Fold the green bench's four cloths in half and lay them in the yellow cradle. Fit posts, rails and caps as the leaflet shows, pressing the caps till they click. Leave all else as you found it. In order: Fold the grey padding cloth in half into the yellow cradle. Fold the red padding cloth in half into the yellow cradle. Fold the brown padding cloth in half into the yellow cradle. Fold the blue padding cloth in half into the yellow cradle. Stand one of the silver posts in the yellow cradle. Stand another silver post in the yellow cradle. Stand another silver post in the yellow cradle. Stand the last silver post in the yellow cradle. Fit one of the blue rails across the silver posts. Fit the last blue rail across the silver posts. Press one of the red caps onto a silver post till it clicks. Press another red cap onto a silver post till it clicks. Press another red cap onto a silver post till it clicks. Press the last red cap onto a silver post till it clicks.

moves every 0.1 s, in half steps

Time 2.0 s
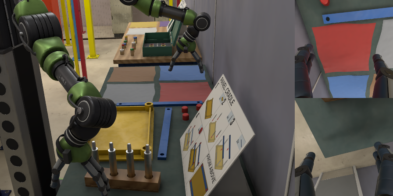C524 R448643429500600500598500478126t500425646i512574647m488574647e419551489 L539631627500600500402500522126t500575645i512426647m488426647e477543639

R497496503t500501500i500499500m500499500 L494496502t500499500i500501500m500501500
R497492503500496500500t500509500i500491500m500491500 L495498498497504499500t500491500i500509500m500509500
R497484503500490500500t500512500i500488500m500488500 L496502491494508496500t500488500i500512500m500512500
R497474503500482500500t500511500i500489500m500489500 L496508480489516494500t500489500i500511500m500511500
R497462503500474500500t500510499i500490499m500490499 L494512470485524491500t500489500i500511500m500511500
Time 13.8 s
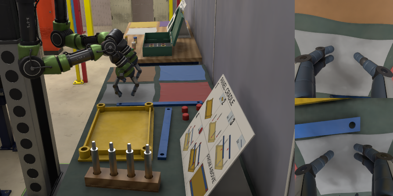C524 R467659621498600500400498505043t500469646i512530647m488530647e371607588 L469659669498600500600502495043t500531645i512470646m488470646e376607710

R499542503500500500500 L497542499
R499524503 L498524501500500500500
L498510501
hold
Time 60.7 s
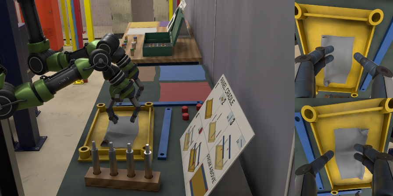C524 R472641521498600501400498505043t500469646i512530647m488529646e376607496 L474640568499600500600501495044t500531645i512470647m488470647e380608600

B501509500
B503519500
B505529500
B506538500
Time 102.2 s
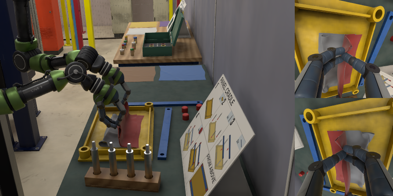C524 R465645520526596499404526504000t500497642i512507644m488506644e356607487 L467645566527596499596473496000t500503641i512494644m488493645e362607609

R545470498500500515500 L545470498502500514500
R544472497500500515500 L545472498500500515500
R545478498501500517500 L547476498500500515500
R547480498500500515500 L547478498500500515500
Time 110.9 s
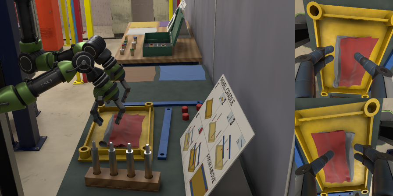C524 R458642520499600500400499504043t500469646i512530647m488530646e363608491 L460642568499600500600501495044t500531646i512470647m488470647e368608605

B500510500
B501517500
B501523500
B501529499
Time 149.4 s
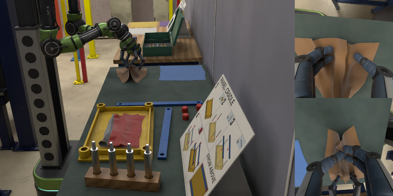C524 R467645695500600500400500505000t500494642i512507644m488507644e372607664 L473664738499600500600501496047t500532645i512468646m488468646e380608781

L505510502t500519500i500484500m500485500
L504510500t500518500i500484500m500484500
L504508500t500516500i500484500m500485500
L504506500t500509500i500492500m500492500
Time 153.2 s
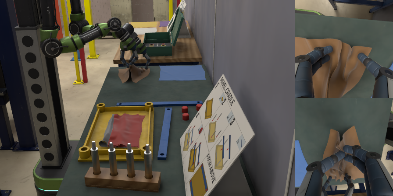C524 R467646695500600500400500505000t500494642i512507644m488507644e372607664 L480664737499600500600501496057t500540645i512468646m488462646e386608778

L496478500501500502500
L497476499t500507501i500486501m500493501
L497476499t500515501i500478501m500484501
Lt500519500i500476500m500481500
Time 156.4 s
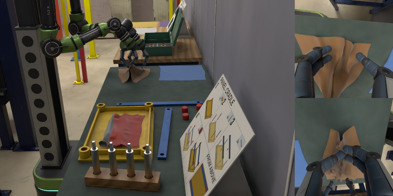C524 R467645695500600500400500505000t500494642i512507644m488507644e371607664 L478658738499600500600501496049t500534646i512467647m488468647e385608779

L492496501t500495500i500504500m500503500
L490498502t500493498i500506499m500505499
L490500502t500497500i500503500m500503500
L490500502t500496500i500505500m500504500
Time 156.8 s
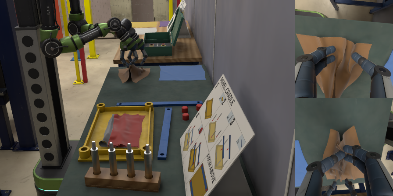C524 R467646695500600500400500505000t500494642i512507644m488507644e371607664 L477657738499600500600501496033t500525645i512475646m488475646e384608779

L490500502t500496499i500503499m500503499
L492500501t500486495i500511497m500511497
L492502501t500497500i500502500m500502500
L494502500t500493498i500506499m500506499
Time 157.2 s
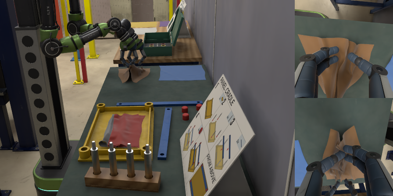C524 R467645695500600500400500505000t500494642i512507644m488507644e371607664 L476658738499600500600501496017t500516642i512482645m488482645e383608780

L494500500t500507503i500496502m500496502
hold
hold
Lt500503501
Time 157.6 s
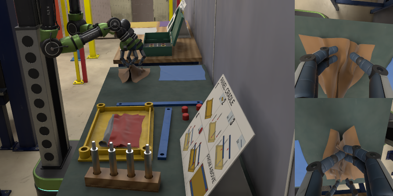C524 R467645695500600500400500505000t500494642i512507644m488507644e371607664 L475658738499600500600501496027t500522645i512478647m488478647e382608780

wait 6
L497506499
L497512499
L497518499
L500520500
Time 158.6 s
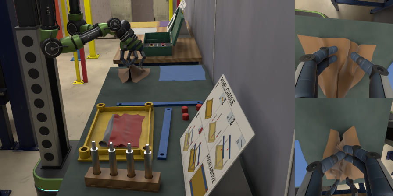C524 R467645695500600500400500505000t500494642i512507644m488507644e371607664 L475659738499600500600501496028t500523646i512478647m488478647e382608780

L498520501
L498518501
L498512501
hold
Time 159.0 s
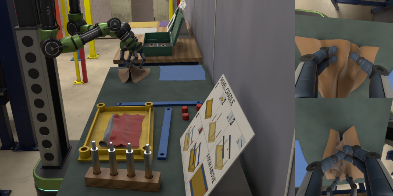C524 R467645695500600500400500505000t500494642i512507644m488507644e371607664 L475663738499600500600501496028t500523646i512478647m488478647e382608780

hold
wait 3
L498500501
L498502501
L498504501
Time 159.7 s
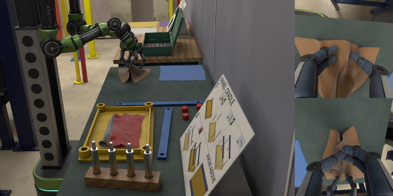C524 R467645695500600500400500505000t500494642i512507644m488507644e371607664 L475663738499600500600501496028t500523646i512478647m488478647e382608780

L499504498
L499504498
hold
L498502501
Lt500498500i500502500m500501500
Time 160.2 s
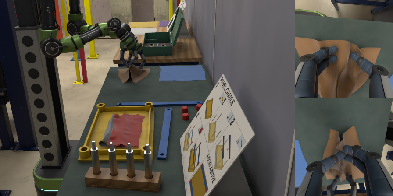C524 R467645695500600500400500505000t500494642i512507644m488507644e371607664 L475664738499600500600501496028t500523646i512478647m488478647e382608780

L498502501t500493498i500505499m500505499
Lt500489497i500509498m500508498
Lt500490497m500508498
L500502500t500496499m500505499
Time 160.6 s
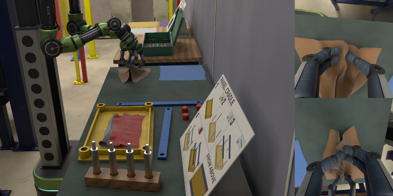C524 R467646695500600500400500505000t500494642i512507644m488507644e372607664 L475664738499600500600501496010t500513643i512485645m488485645e382608780

L498502501i500502500m500502500
L498502501t500502502m500500501
Lt500503502i500499501m500499501
L498504501m500498501
hold
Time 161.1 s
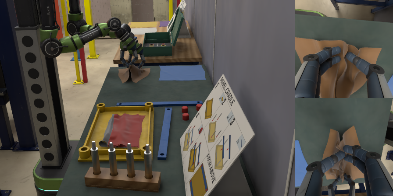C524 R467646695500600500400500505000t500494642i512507644m488507644e372607664 L475664738499600500600501496011t500514644i512486645m488486645e382608780

hold
L498502501t500503501i500498501
Lm500498501
Lt500504501
Lt500501501
Lt500495498i500503499m500504499
Lt500488495i500508497m500508497
Lt500485493i500511496m500511496
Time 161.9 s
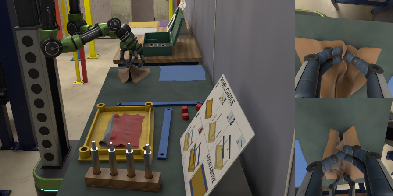C524 R467646695500600500400500505000t500494642i512507644m488507644e372607664 L475665738499600500600501496001t500508642i512489644m488490644e382608780

Lt500484493i500514495m500513495
L498502501t500488494i500512496m500511496
Lt500489495i500511496
Lt500491496i500510497m500509497
Lt500492497i500508497m500508497
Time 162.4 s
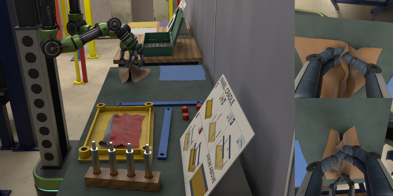C524 R467645695500600500400500505000t500494642i512507644m488507644e372607664 L475665738499600500600501496000t500506641i512491644m488492644e382608780

Lt500493498i500507498m500507498
Lt500488494i500511495m500511495
Lt500487494i500512495
Lt500485492i500514494m500514494
Li500515494
Lt500484492
hold
Lt500484491i500515493m500514493
Lm500515493
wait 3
R498498501 L496498502
R498496501 L495492504500502500500
R498492501 L493484505
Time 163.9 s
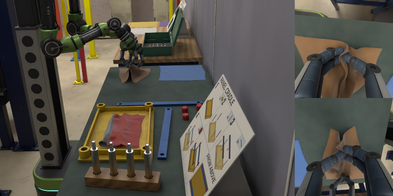C524 R467645695500600500400500505000t500494642i512507644m488507644e372607664 L475664738499600500600501495000t500505642i512492645m488493645e382608780

R498490501 L494474507
R497488499 L492466508
R497486499 L490462508
R497486499 L490458508
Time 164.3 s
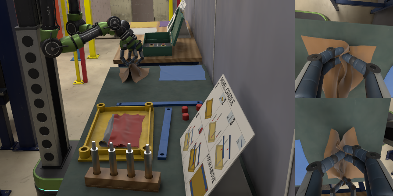C524 R467643695500600500400500505000t500494642i512507644m488507644e372607664 L474659740499600500600501495000t500505641i512492645m488493645e381608781

R498484501 L492458508
R498484501500498500500 L492458508
R498482501 L490458508
R498482501 L490456508
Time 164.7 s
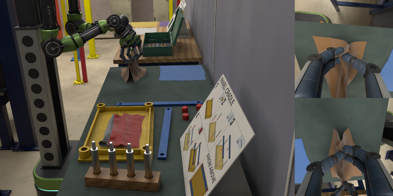C524 R467641695500600500400500504000t500494642i512507644m488507644e372607664 L473652741499600500600501495000t500505641i512492645m488493645e380608781

R497480499 L489456509
R497478499 L489456509
R497478499 L488456507501500497500
R497476499 L490456507
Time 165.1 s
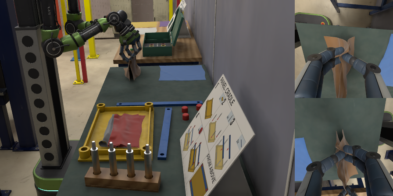C524 R467637695500600500400500504000t500494642i512507644m488507644e373608665 L471645742500600500600500495000t500505641i512492645m488493645e379608782

R498476501 L490456507
R498474501 L491456504
R498474501 L493456503
R498472501 L494458500
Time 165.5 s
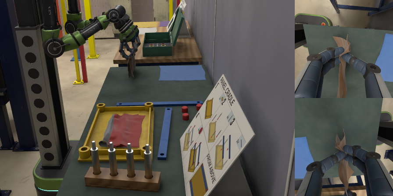C524 R467633695500600500400500504000t500494642i512507644m488507644e374608665 L470637743501600500600500495000t500505641i512492645m488493645e379608782

R500472500 L494458500
R497472499 L496458500
R497470499 L496458502
R497468499 L496458502
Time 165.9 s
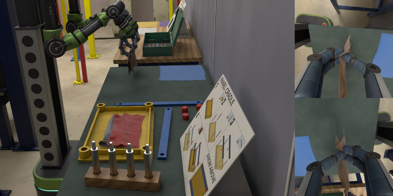C524 R467629695500600500400500504000t500494642i512507644m488507644e376608666 L470630743500600500600500495000t500505641i512492645m488493645e381608781

R498468501 L496460502
R498468501 L496462500
R498470501 L496466500
R498474501 L497472499
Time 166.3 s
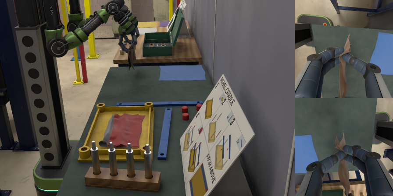C524 R467623695500600500400500504000t500494642i512507644m488507644e378608667 L469624743500600500600500495000t500505641i512492645m488493645e383608780

R498482501 L498478501
R498488501
hold
hold
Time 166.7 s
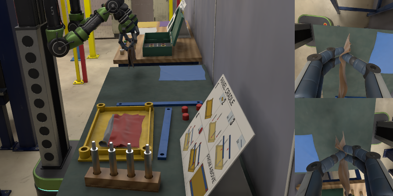C524 R467622695500600500400500504000t500494642i512507644m488507644e380608667 L469622743500600500600500495000t500505641i512492645m488493645e384608779

hold
hold
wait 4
B500496500
B500491500
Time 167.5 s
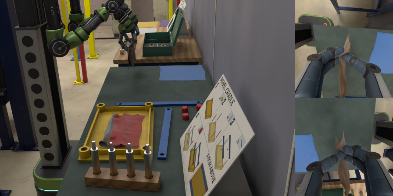C524 R467622695500600500400500504000t500494642i512507644m488507644e380608667 L469622743500600500600500495000t500505641i512492645m488493645e384608778

B499484500
B499477500
B499470500
B499464500
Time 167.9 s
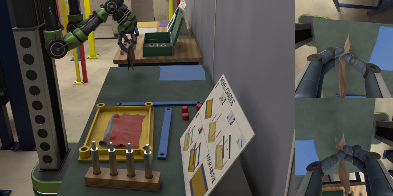C524 R466622686500600500400500504000t500494642i512507644m488507644e379608658 L468622735500600500600500495000t500505641i512492645m488493645e383608770

B498458500
B498453500
B498449500
B498444500
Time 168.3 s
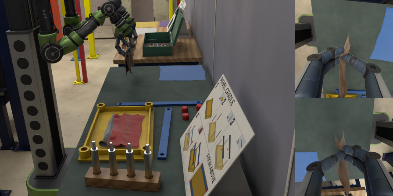C524 R465622667500600500400500504000t500494642i512507644m488507644e377608639 L467622716500600500600500495000t500505641i512492645m488493645e382608751

B498439500
B498435500
B498433500
B498430500
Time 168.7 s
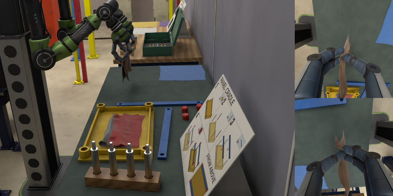C524 R463622641500600500400500504000t500494642i512507644m488507644e375608613 L465622689500600500600500495000t500505641i512492645m488493645e380608725

B497428500
B497426500
B497426500
B498425500
